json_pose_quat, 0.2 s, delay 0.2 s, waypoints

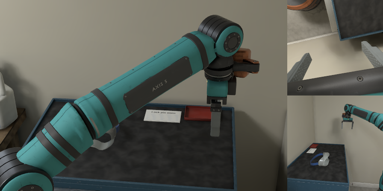R 488 348 253, 0 0 -100, 0 100 0, 110. Camera 473 -690 905, -14 86 -49, 99 14 -3
{"arm": {"position": [0.488, 0.348, 0.253], "rotation": [0.001, 0.000, 1.000, 0.000], "gripper": 0.110}}

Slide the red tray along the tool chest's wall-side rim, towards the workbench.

{"arm": {"position": [0.487, 0.364, 0.246], "gripper": 0.066}}
